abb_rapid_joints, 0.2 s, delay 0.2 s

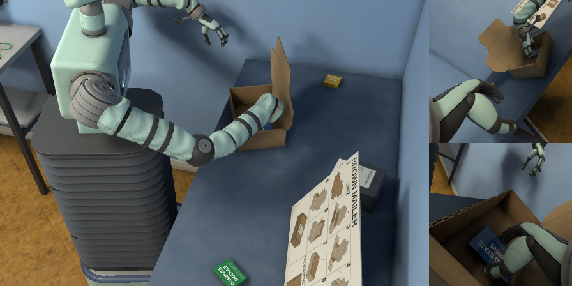R joints 61 17 -51 63 103 -77 -34, 501 42 19, 0 0 -100, -11 99 0, 51, tips 13 8 104, 17 71 105, 3 71 105. L joints -23 66 25 130 92 -60 11, 358 376 151, 16 -7 -98, -89 42 -18, 46, tips 12 -10 104, 17 -69 106, 4 -69 105. Torso joints 260. Base. Camera 412 -1186 1173, -4 71 -70, 100 1 -4
T_ROB_R: MoveAbsJ [60.6,16.7,-51.2,63.1,102.8,-76.7,-33.7], vmax, fine, tool0;
T_ROB_R: g_MoveTo 50.5;
T_ROB_R: Set_thumb [13.5,8.1,104.3];
T_ROB_R: Set_index [17.3,71.1,105.5];
T_ROB_R: Set_middle [3.3,71.3,105.0];
T_ROB_L: MoveAbsJ [-23.2,65.7,24.9,130.2,91.6,-60.1,11.2], vmax, fine, tool0;
T_ROB_L: g_MoveTo 45.9;
T_ROB_L: Set_thumb [12.2,-10.1,104.4];
T_ROB_L: Set_index [17.4,-68.6,105.5];
T_ROB_L: Set_middle [3.7,-68.6,105.3];
Set_torso [259.8];
Set_base [0.0,0.0,0.0];

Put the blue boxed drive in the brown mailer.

T_ROB_R: MoveAbsJ [60.4,16.5,-51.3,62.8,102.5,-76.4,-34.1], vmax, fine, tool0;
T_ROB_R: g_MoveTo 36.1;
T_ROB_R: Set_thumb [13.8,11.6,104.2];
T_ROB_R: Set_index [17.7,68.6,105.5];
T_ROB_R: Set_middle [3.2,69.8,104.9];
T_ROB_L: MoveAbsJ [-23.2,65.7,24.8,130.2,91.5,-60.1,11.2], vmax, fine, tool0;
T_ROB_L: g_MoveTo 56.6;
T_ROB_L: Set_thumb [13.2,-2.1,104.4];
T_ROB_L: Set_index [17.4,-76.6,105.5];
T_ROB_L: Set_middle [3.7,-76.6,105.3];
Set_base [-0.1,0.0,0.0];
